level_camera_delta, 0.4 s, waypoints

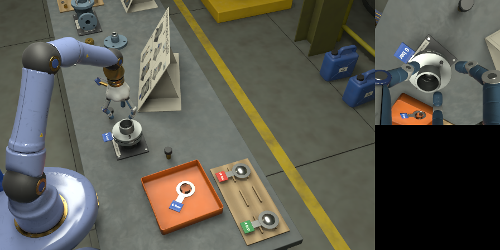R -256 1068 1071, 0 100 -1, 87 0 50, 66, tips 0 -41 147, 36 21 146, -35 21 147. Base. Camera 1222, 0 73 68, 100 0 0

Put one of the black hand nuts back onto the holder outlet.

R466518555500396501501t500500500i500500500m500500500 B500500500
